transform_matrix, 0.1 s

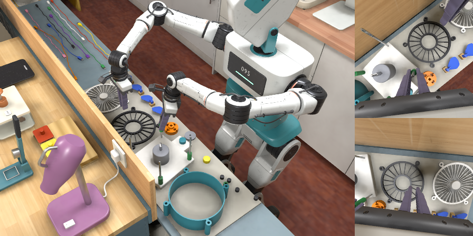R 511 -360 117, 0 0 -100, -5 -100 0, 14. L 437 -162 110, 21 -12 -97, -50 -87 0, 18. Base. Camera 1010 739 1272, -41 -56 -72, -81 58 1
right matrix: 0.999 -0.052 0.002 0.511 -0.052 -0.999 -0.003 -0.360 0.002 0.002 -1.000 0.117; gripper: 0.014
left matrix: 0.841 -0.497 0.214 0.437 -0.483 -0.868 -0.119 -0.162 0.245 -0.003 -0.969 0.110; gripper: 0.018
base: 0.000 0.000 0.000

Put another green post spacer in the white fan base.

right matrix: 0.999 -0.052 0.002 0.511 -0.052 -0.999 -0.002 -0.360 0.002 0.002 -1.000 0.117
left matrix: 0.840 -0.497 0.216 0.437 -0.482 -0.867 -0.121 -0.163 0.248 -0.002 -0.969 0.080; gripper: 0.010
